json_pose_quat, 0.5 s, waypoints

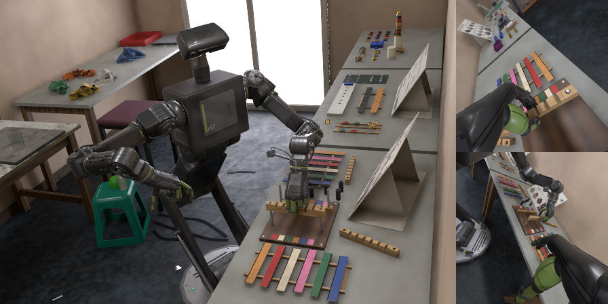R 330 -385 240, -1 1 -100, 35 93 1, 96, tips 15 -12 123, 24 105 124, 6 106 125, -10 41 66, -21 39 60. L 496 -12 105, -9 13 -99, -53 83 16, 14, tips 15 -31 124, 23 -59 125, 6 -60 125, -10 -43 56, -22 -42 51. Base. Camera 1526 -943 1051, -74 50 -45, 60 79 -13
{"right": {"position": [0.330, -0.385, 0.240], "rotation": [0.004, -0.180, -0.984, -0.004], "gripper": 0.096, "thumb": [0.015, -0.012, 0.123], "index": [0.024, 0.105, 0.124], "middle": [0.006, 0.106, 0.125], "ring": [-0.010, 0.041, 0.066], "little": [-0.021, 0.039, 0.060]}, "left": {"position": [0.496, -0.012, 0.105], "rotation": [0.026, 0.277, -0.957, -0.077], "gripper": 0.014, "thumb": [0.015, -0.031, 0.124], "index": [0.023, -0.059, 0.125], "middle": [0.006, -0.060, 0.125], "ring": [-0.010, -0.043, 0.056], "little": [-0.022, -0.042, 0.051]}, "base": [0.000, 0.000, 0.000]}

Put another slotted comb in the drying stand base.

{"right": {"index": [0.023, 0.106, 0.124]}, "left": {"position": [0.497, -0.012, 0.046], "gripper": 0.000, "thumb": [0.016, -0.043, 0.121], "index": [0.022, -0.053, 0.123], "middle": [0.006, -0.056, 0.123], "ring": [-0.010, -0.044, 0.056]}}
